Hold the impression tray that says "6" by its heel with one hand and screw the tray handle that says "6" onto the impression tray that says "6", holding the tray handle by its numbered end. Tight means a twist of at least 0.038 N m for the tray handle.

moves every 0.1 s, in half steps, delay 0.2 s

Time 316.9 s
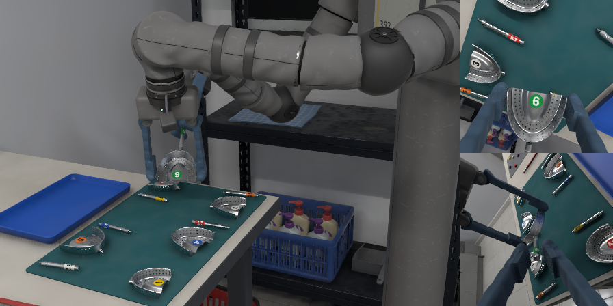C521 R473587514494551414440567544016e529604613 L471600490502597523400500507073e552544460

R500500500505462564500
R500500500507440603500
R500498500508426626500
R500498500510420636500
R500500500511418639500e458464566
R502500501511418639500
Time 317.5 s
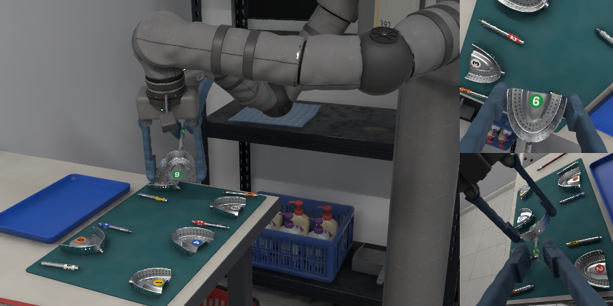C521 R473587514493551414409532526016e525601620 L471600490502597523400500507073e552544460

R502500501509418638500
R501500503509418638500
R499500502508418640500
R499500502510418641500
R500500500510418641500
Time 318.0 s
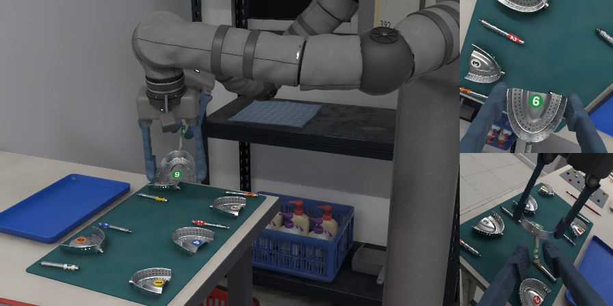C521 R473587514493551414417449476016e516593633 L471600490502597523400500507073e552544460

R500500500511418639500
R500500500511418639500
R499500502511418639500
R499500502510418641500
R499500502510418641500
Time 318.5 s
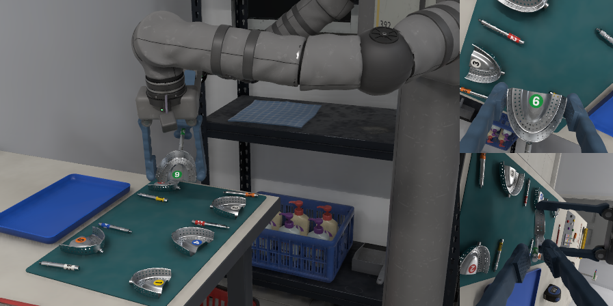C521 R473587514493551414525417449016e509582642 L471600490502597523400500507073e552544460

R500500500511418639500
R500500500511418639500
R500500500511418639500
R499500502511418639500
R501500503511416639500
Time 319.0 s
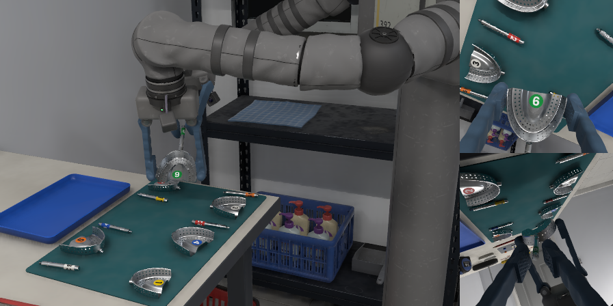C521 R473587514493551414595477479016e503571647 L471600490502597523400500507073e552544460

R499500502511418639500
R500500500511418639500
R500500500510418641500
R500500500510418641500
R500500500508430617483
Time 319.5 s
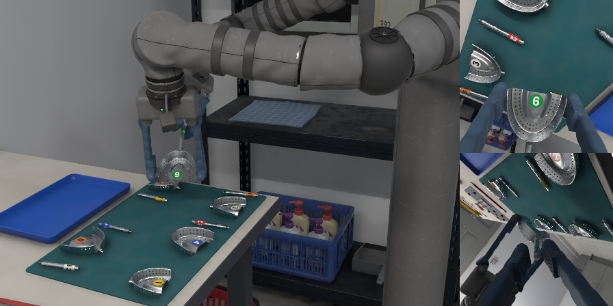C521 R473587514493550414561570536016e499562650 L471600490502597523400500507073e552544460

R500500500507454576500
hold
hold
hold
hold
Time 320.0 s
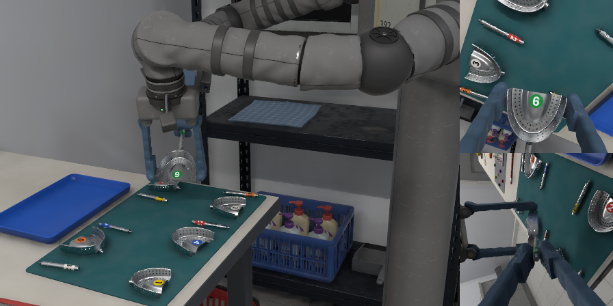C521 R473587514494550414483585551006e497556651 L471600490502597523400500507073e552544460

R500500500499514477500
R500500500495538436500
R500500500491560396500
R500500500490574373500
R500500500490580364500
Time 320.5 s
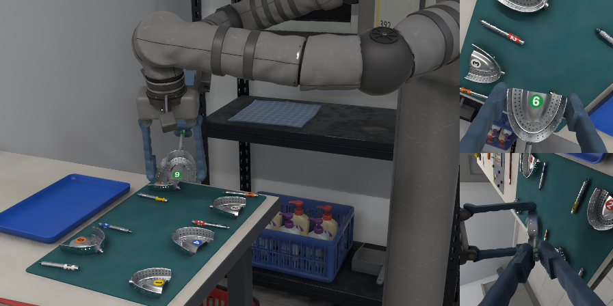C521 R473587514494551414494586551006e497556651 L471600490502597523400500507073e552544460

R500500500489582361500
R500500500489582361500
R500500500489582361500
R500500500489582361500
R500500500489582361500
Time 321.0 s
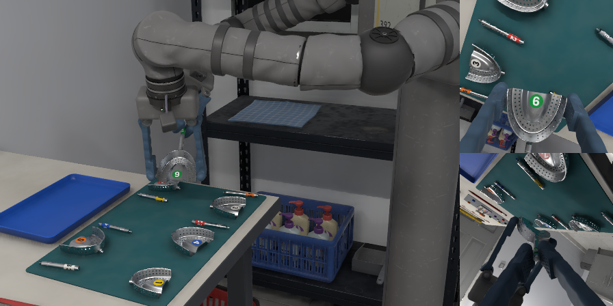C521 R473587514494551414577557528006e500565649 L471600490502597523400500507073e552544460

R500500500490582359500
R500500500490582359500e529558475
R500500500490582359500
R500500500489584361500
R500502500489584361500
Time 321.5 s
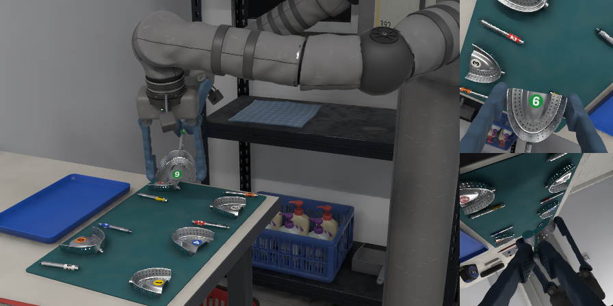C521 R473587514494551414585458469006e505574646 L471600490502597523400500507073e552544460

R500502500490582359500
R500500500490582359500
R500500500490582359500
R500500500490582359500
R500500500489582361500
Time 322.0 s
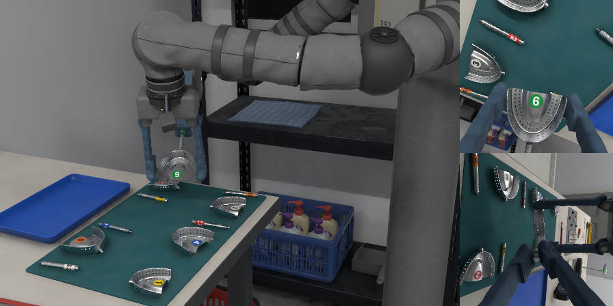C521 R473587514494550414491414450006e511586639 L471600490502597523400500507073e552544460

R500500500489582361500
R500500500489582361500
R500500500490582359500
R500500500490582359500
R500500500490582359500e547538423
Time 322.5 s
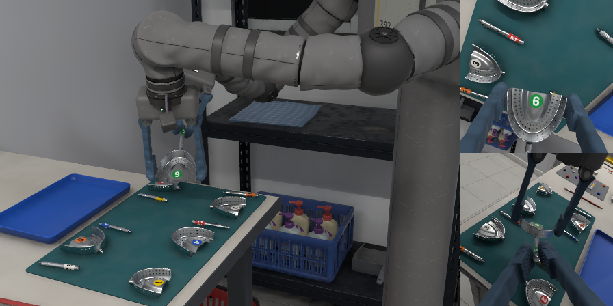C521 R473587514493550414407466487006e519596629 L471600490502597523400500507073e552544460

R500500500490582359500
R500500500492568383500
R500500500494544425500
R500500500497522462500
hold
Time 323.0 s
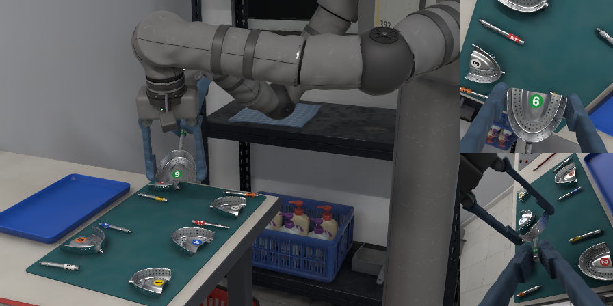C521 R473587514494550414420549535006e528603615 L471600490502597523400500507073e552544460

hold
R500500500500500500500
R500500500500500500510
hold
hold
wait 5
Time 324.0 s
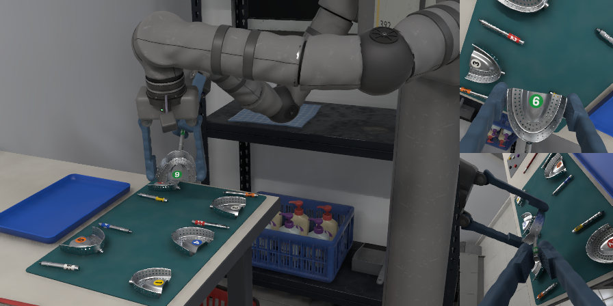C521 R473587514494550414440567544006e529604612 L471600490502597523400500507073e552544460

R500500500501496507500
R500500500504474545500
R500500500507450585500
R500500500508432617500
R500500500510422632500
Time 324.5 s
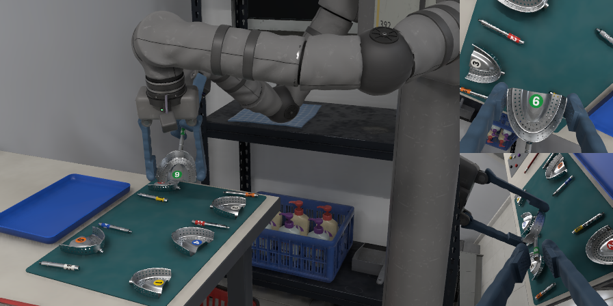C521 R473587514494550414435564542016e529604613 L471600490502597523400500507073e552544460

R500500500509420638500
R501500503509418638500
R501500503508418640500
R501500503511418639500
R500500500510418641500
